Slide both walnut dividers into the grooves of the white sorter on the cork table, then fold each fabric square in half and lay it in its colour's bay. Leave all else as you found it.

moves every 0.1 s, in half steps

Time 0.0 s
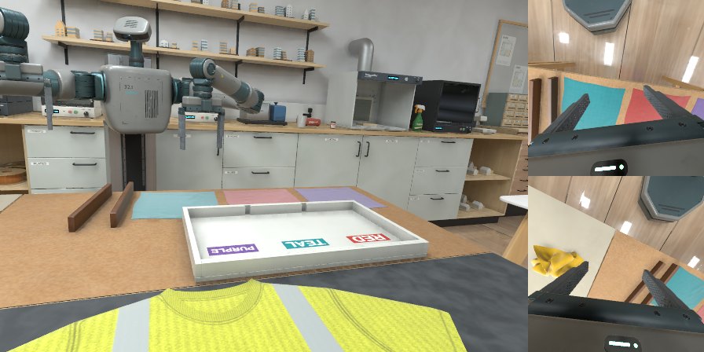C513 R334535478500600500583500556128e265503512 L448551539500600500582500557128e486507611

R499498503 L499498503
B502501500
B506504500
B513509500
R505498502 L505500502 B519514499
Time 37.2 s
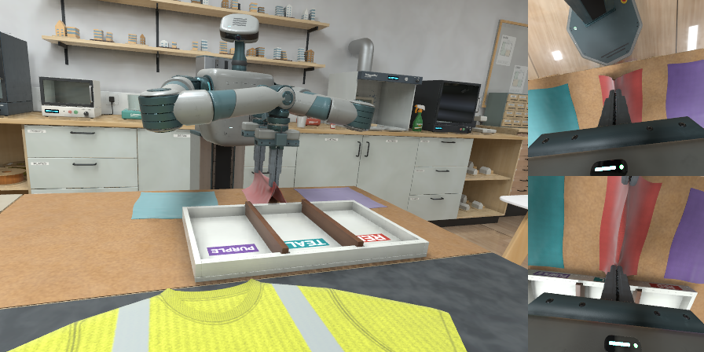C513 R512568497500600500596500528003e437513460 L499567539500600500596500528002e583511542

R498394505e504400495 L500396504e501378502
R498400505e505406502 L498400505
R498416505 L498416505
R500438504 L500438504
R501464502 L502464504
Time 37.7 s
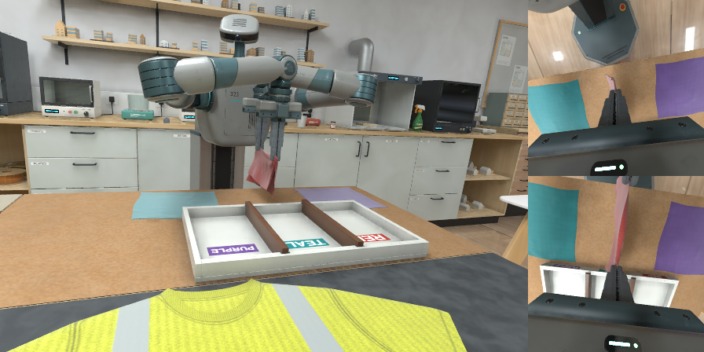C513 R512548497500600500596500528003e437495460 L499548539500600500596500528002e583491542

hold
hold
hold
hold
hold
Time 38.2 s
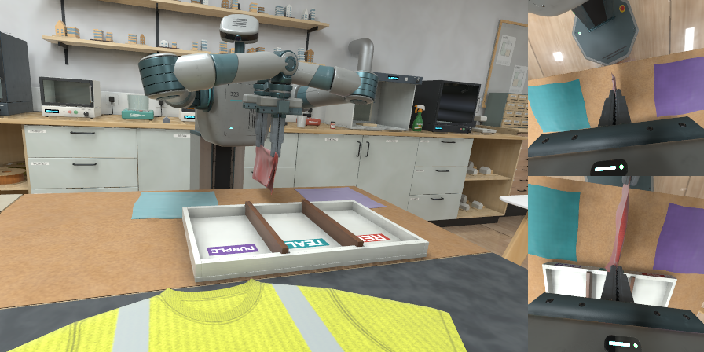C513 R512547497500600500596500528003e438494460 L499546539500600500596500528002e583489542

hold
hold
hold
hold
hold
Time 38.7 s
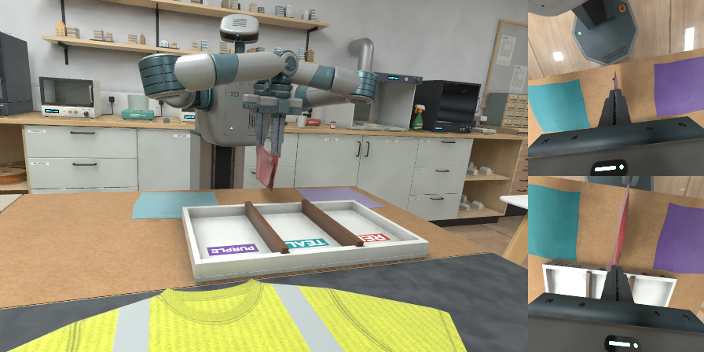C513 R512547497500600500596500528003e438494460 L499546539500600500596500528002e583489542

hold
R514498493499500498500 L516498492503500496500
R532498479502500495500 L535498477502500492500e523496513
R562496458503500489500 L568498453504500486500e534462530
R584498442505500484500 L592498435506500481500e539452536
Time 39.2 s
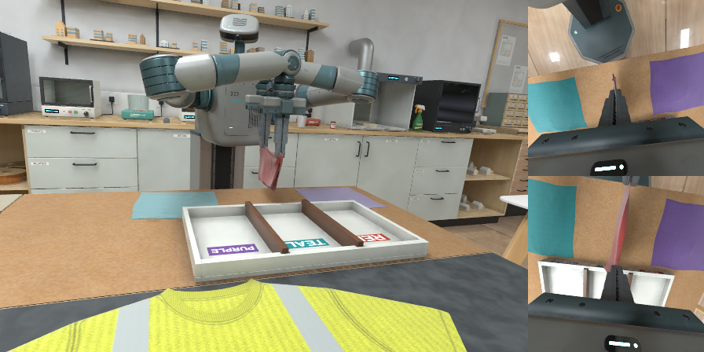C513 R516546494502600501596497528003e439495460 L504546536504600502596496527002e585488544

R601498430505498479500 L611498423507498478500e535436540
R607496425506498477500 L615498419506498477500e527450533
R610496421505498475500 L617496418506498477500e518446529
R610496421505500475500 L617496418505500475500e507452521
R610496421505500475500 L619494417505500475500e498458513
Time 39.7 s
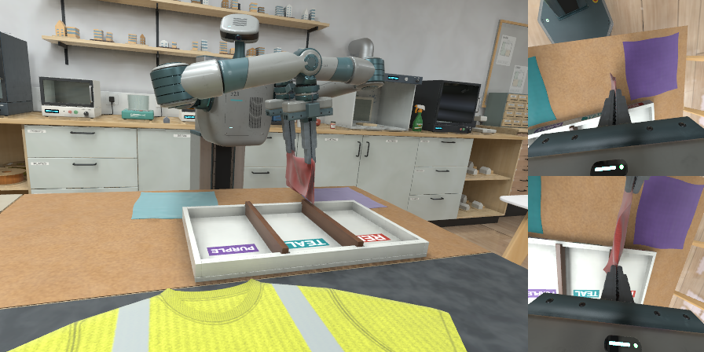C513 R538546478517598507594481528003e445499461 L528546518520598508594479528002e590476551

R611494423506500477500 L619496417507500474500e488454507
R610494421504500478500 L618494415505500475500e481464499
R612496420503500476500 L618494415505500475500e477476492
R612496420503500476500 L616494416505500475500e468476487
R610494421505500475500 L618494415505500475500e462482479
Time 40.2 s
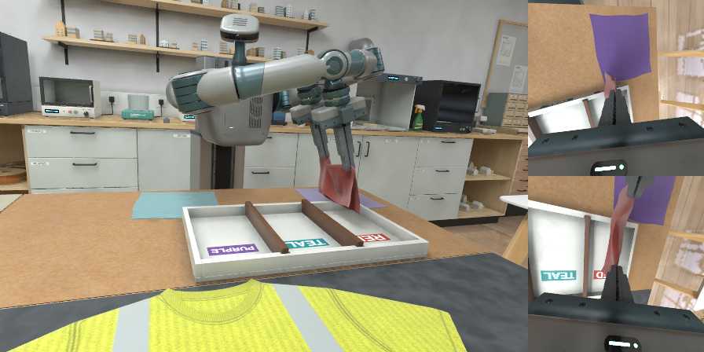C513 R562546461533594511590465527003e458503464 L553545500536592513588462526002e587468551

R611494423505500475500 L614496417504500473500
R609494424505500475500 L608504422504500473500
R602506428503500476500 L585532439505500475500
R591524436504500478500 L557564458504500478500
R561554457502500478500 L518586475504502482500
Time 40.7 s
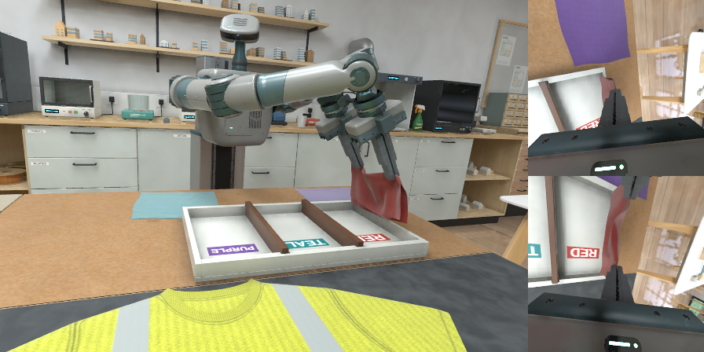C513 R584546444547586517582450526003e478503473 L574550485551584518580446525002e580472545

R531578477501502481500 L486588482501502486500e461560460
R493584486501502486500 L458578484e453554459
R466576487 L439568483e447550460
R449564484 L432560482
R440558484 L432558482
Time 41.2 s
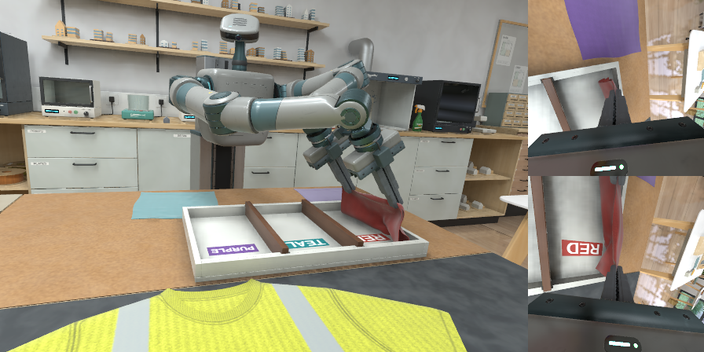C513 R584563439555582518578442525003e473515471 L566566480556580519577441524002e570483536

R437554484 L434558483
R437554484 L439558483
R440554484 L445554486
R444552484 L456544489498500501507
R451548488 L472526494
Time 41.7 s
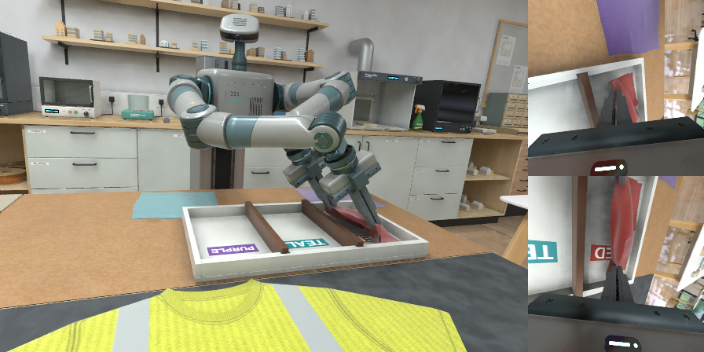C513 R571575435555581518577442525003e460524467 L554578476556580519577441524009e560493531

R460538489500500500507 L487510498498500501509
R475522495 L496498502
R488506499500500500509 L501494502
hold
hold
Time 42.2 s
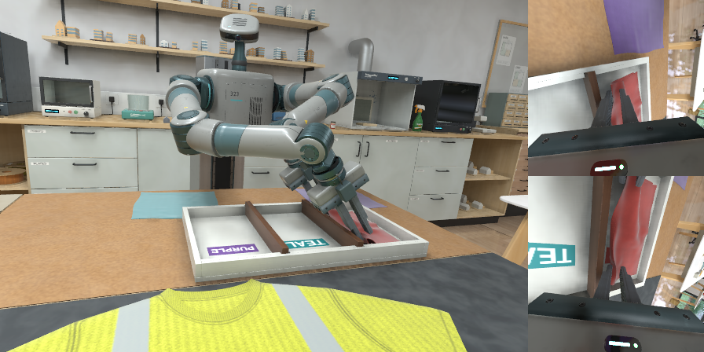C513 R566580434555581518577442525018e455528466 L552579476556581518577441524018e559494530

R499496503
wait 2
R494482501 L494486501
R487468500 L487472500
R480450497 L480452497499500503500e486472499
R480440504497500504500 L479442502498500505500
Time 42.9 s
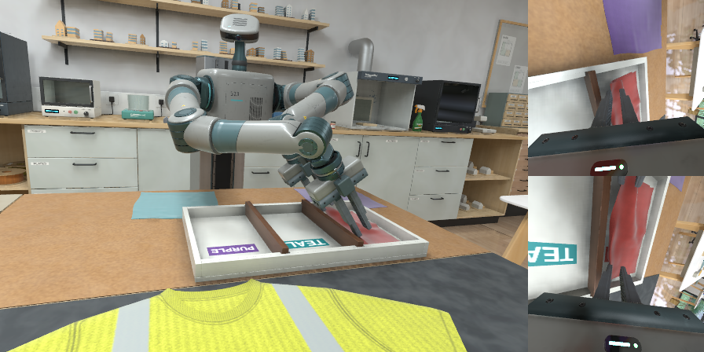C513 R564576433555581518577442525018e453526465 L551576475556581518577441524018e558492530

R491444534497500511500 L491446534497500511500
R507458573494500519508 L508460570494500519522
R520476605493500524500 L523478603493500524500
R528490621493500524504 L529490618493500524523
R528498625493500524500 L528500625493500524500e629476581
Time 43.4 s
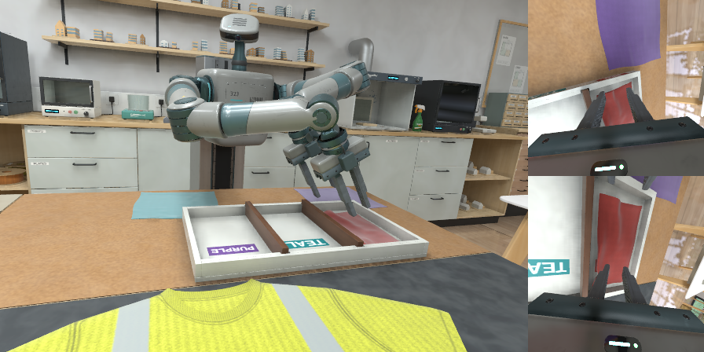C513 R565568447545588514584453527030e454519464 L552568489546588514584452526049e576482539

R526502626493500524505 L526506626494498523500
R526500626493500524500 L526512626495498525500
R529500627493500524504 L528514625495498525500
R529500627493500524500 L529516627495498525500
R528500625493500524505 L528518625495500525500
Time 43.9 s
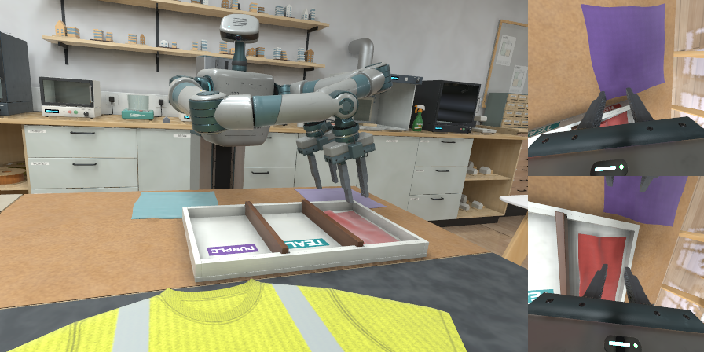C513 R571569474529595508591470528039e467514468 L558571515530595509591469528049e601480559

R527500628494500523500 L526518626495500525500e599520619
R526500626494500523506 L526520626494500523500e595520628
R526502626493500524500 L525518625494498523500
R525508625493500524500 L525518625494498523500
R525522620493500524500 L526516622494500523500
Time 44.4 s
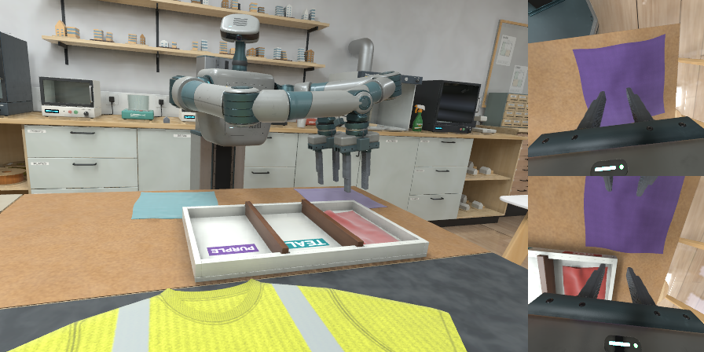C513 R578569500511599503595488529050e487509479 L564575541513599504595487529049e621485587

R522536610493500522500 L523516617494500523500
R516540586495500516500 L518512594496500518500
R509536559497500511500 L511508569498500513500
R503522530 L504504538499500507500
hold
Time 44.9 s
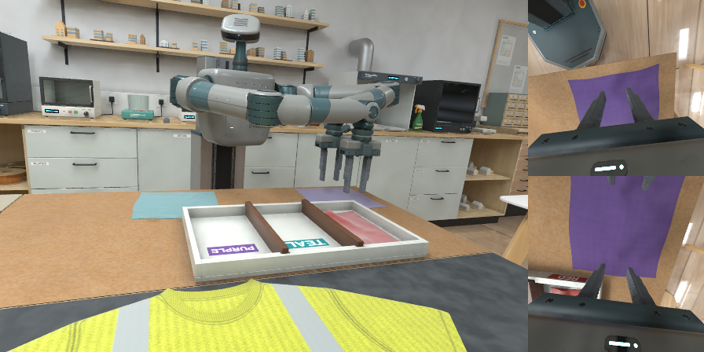C513 R582577518499600499596501529050e501511491 L569577560500600500596500529049e630491613

hold
hold
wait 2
R496498500
L496498500
hold
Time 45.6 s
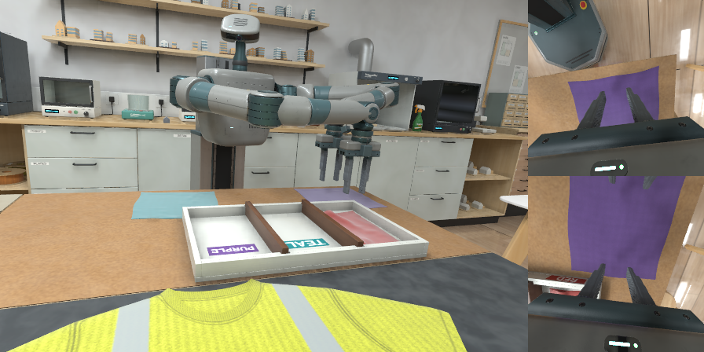C513 R582577518499600500596501529050e501511491 L569578560500600500596500530049e631491614

hold
L497498499
hold
hold
R496512500 L496510500
R493528499 L495526498
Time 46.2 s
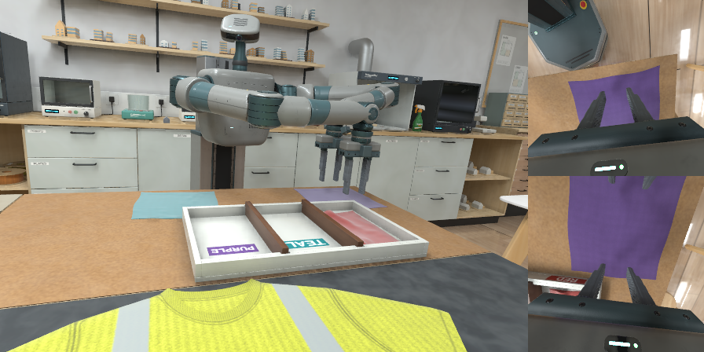C513 R581578518499600500596501529050e501511491 L568579560500600500596500530049e631491614

R490546498 L492544498
R489554497502498499500 L491552496e498530479
R491546496 L492546498
R494532497 L495532498
R496518500 L496518500
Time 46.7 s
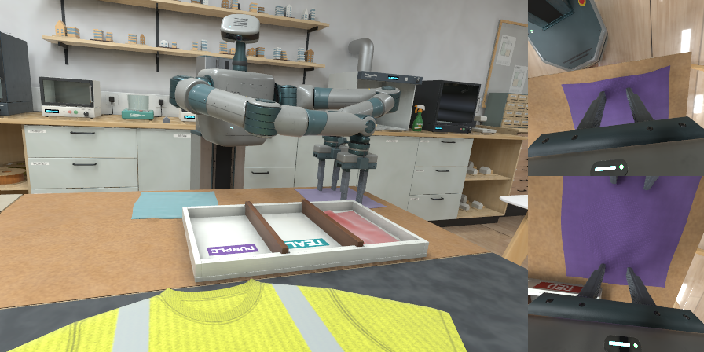C513 R580588517500600500595500530050e500517490 L567588559500600500596500530049e630497610

R498508501499500498489 L496508502499500498490
R498504501 L498502501
R497504499500500500490 L498502501500500500490
R496504502 L496502502
R496504502500500500490 L497502504500500500490
